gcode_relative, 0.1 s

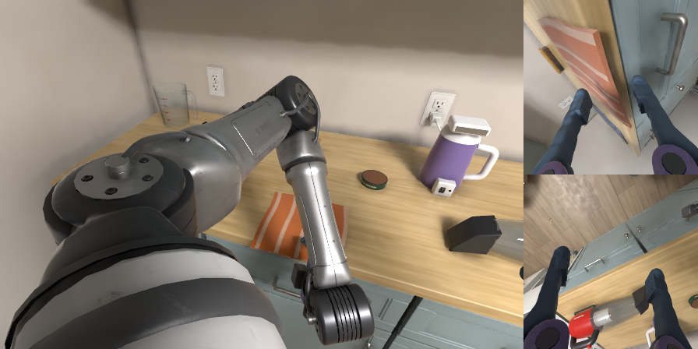R 442 56 1106, 0 0 -100, 0 100 0, 100. L 315 364 891, 29 78 -56, -42 -42 -80, 55. Camera 77 79 1385, 34 72 -60, 90 -43 0

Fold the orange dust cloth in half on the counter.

T2 G91 G1 X0.8 Y0.5 Z0.0 A0.5 B-0.6 C-0.1 S55.1
